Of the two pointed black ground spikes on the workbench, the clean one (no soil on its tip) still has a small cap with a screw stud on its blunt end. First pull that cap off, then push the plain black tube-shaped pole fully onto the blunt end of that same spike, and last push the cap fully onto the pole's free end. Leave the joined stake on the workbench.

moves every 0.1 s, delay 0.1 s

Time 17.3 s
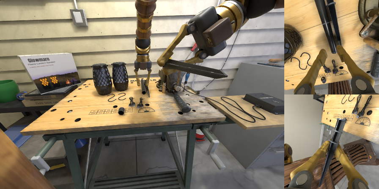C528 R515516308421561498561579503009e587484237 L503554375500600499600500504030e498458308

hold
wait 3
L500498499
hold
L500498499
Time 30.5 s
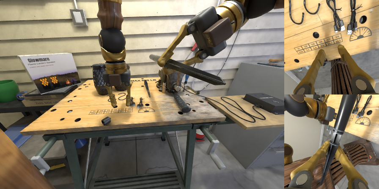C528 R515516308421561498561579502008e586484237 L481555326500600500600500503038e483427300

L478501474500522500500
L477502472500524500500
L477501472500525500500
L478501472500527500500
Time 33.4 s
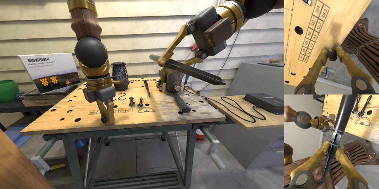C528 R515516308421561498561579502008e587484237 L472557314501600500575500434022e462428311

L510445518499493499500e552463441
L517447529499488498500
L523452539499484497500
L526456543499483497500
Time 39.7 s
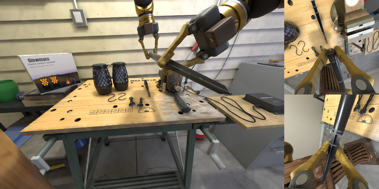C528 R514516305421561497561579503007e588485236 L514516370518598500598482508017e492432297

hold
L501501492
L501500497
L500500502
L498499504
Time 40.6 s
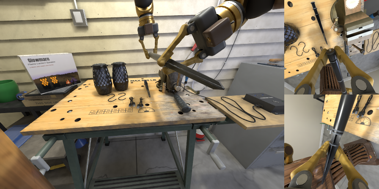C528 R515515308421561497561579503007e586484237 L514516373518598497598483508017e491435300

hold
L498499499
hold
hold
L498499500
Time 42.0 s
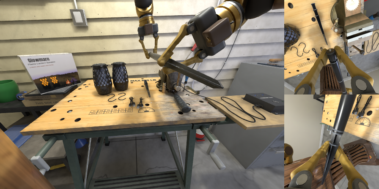C528 R515515308421561498561579503007e586484237 L514516374518598497598483508019e491436302

hold
hold
hold
hold
L499499493501499499500
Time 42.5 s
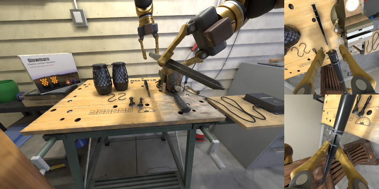C528 R515516308421561498561579502007e586484237 L514516375518598497598483507044e491436302

L500499486503499498500
L502497472507498496500e513491481
L503496456511497494500
L503495443514495493500e508467453
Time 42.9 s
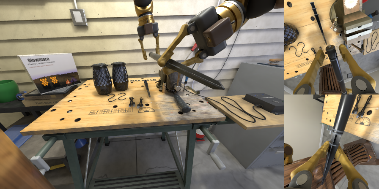C528 R515516308421561498561579502007e586484237 L515516368521598503597478508044e493429294

L502495436515494492500e491460454
L502495434516494491500e477459459
L503495434516495491500e469463466
L502495437515495492500
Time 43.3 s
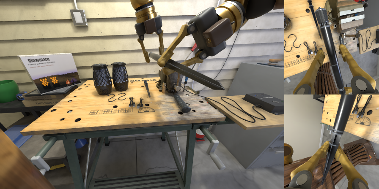C528 R515516308421561498561579502007e586484237 L517515347530592523594467509044e484412276

L501497444513496494500
L498500449510496495500
L498499457509497495500e435500548
L499498464508497495500e449510549
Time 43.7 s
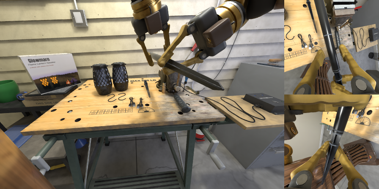C528 R515516308421561498561579502007e586484237 L517514329535586537591459508044e460404279

L500498476506498496500e479512533
L500498486e501509518
L500499494
L498500498500500500460
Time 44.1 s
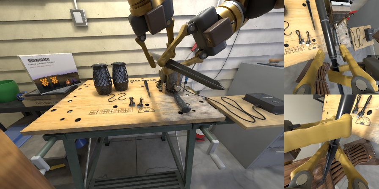C528 R515516308421561498561579502007e586484237 L518513323537583542589456507044e450406286

L498501499500500500460
L499500499500500500460
hold
L498500498
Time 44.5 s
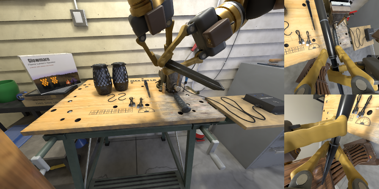C528 R515516308421561498561579502007e586484237 L518513323538583542589456507022e450406286

hold
hold
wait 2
R499499498500501500538
hold
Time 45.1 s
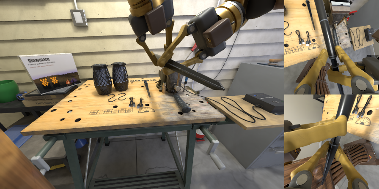C528 R515516308421561498561579502007e586484237 L518513323538583542589456507022e450406286

hold
hold
hold
hold
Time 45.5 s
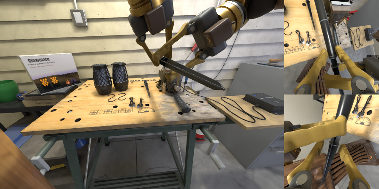C528 R515516308421561499561579502046e587484237 L518513323537583542589456507022e450406286

hold
R504496498
R511490499
R522481499
R531474499
R537470498 L496501504500499501500
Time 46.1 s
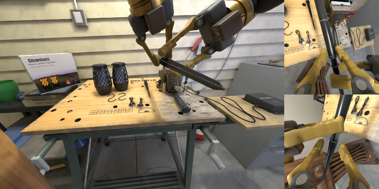C528 R521511308421561499561579502046e589482235 L518513323537583542589456507022e450406286

R539468498 L492501512500498503500
R534472498 L488502521499497505500
R525479498 L485503527498496506500
R517485498 L483503531498495506500
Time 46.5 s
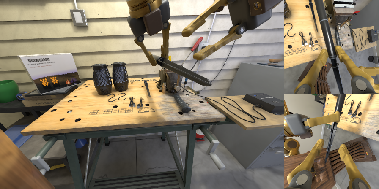C528 R533502308421561499561579502046e592477233 L515514329532585541591460510022e455405282

R512489498e490501508 L484500535499495506500e599514454
R507492498 L483497543500495507500e604527462
L479497551499494509500e591537487
R500499498 L474498558498493511500e566541515
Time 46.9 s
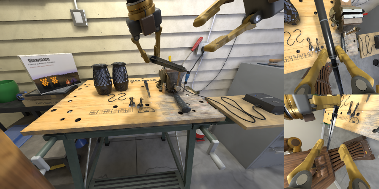C528 R536499308421561499561579502046e592477233 L510513343524588541593468516022e481408268

L470499563497492512500e545540536
L469500564497491513500e534542546
L469500564498491513500e530546550
L469500564498491513500e527551553
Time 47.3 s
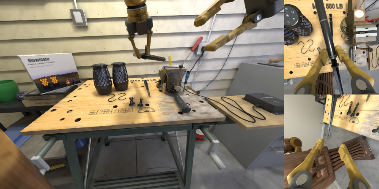C528 R536499308421561499561579502046e592477233 L501513365507592538595482526022e491418278

L469500564498492512500e522556555
L470503563497492512500
L472508561497492512500
L476522555497491513500
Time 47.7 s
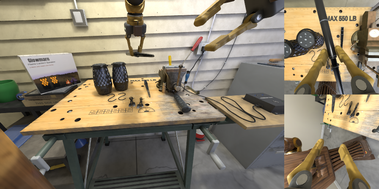C528 R536498308421561499561579502046e592477233 L491514389489594533593498536022e495432294

L480537547498491513500
L485552535498491513500
L488561525498492512500
L489567515498494508500
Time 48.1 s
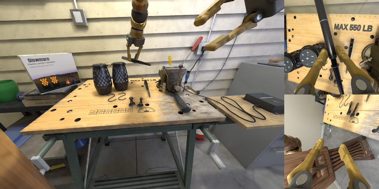C528 R536498308421561499561579502046e592477233 L487531402471592528588514545022e495454309

L489569509499497504500
L487569506
L487567503
L489554500
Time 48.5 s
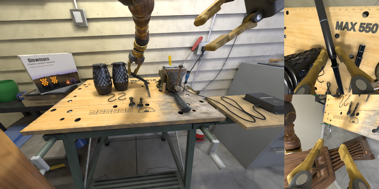C528 R536498308421561499561579502046e592477233 L484551405468591527587517546022e491473317

L492537497
L495519495
L497509494
L497504494
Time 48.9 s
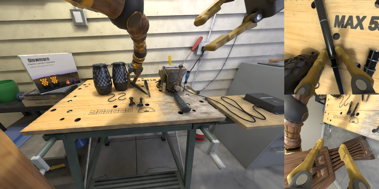C528 R536498308421561499561579502046e592477233 L483561405468591527587516546022e489481318

hold
hold
hold
hold
L497498494500500500512
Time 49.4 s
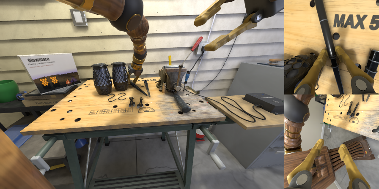C528 R536498308421561499561579502046e592477233 L483562406469591527587516546022e489481318

hold
hold
hold
L497497493
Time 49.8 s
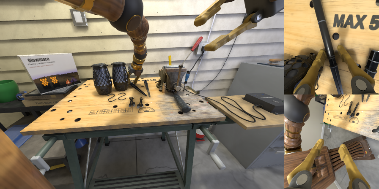C528 R536498308421561498561579502046e592477233 L483562406468591527587517546034e489481318

L499491492
L503483490
L508470487
L511459483
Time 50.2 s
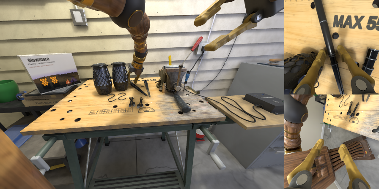C528 R536498308421561498561579502046e592477233 L485556404469591528587516546034e491477317

L513450481e513480488
L514446479
L516445479
L517447481
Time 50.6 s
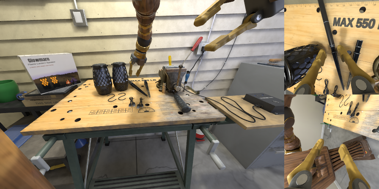C528 R536499308421561498561579502046e592477233 L491539398469591528587516546034e498464310

L514455484
L509466487
L505480491
hold
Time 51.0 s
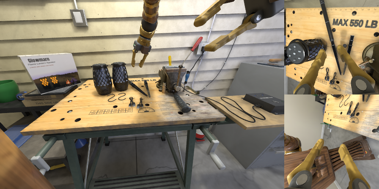C528 R536499308421561498561579502046e592477233 L494529395468591527587516546034e501456305

hold
hold
hold
L498499497
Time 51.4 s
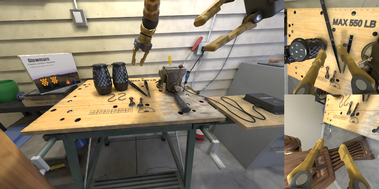C528 R536499308421561498561579502046e592477233 L495528395468591527587516546034e501456305

hold
hold
hold
hold
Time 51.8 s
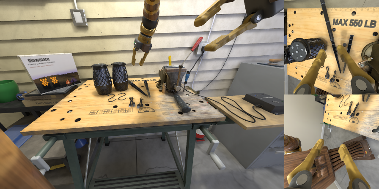C528 R536499308421561499561579502046e592477233 L495528395468591527587517546034e501456305

hold
hold
hold
hold
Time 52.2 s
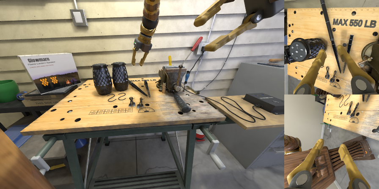C528 R536499308421561499561579502046e592477233 L495528395468591527587517546034e501456305

done
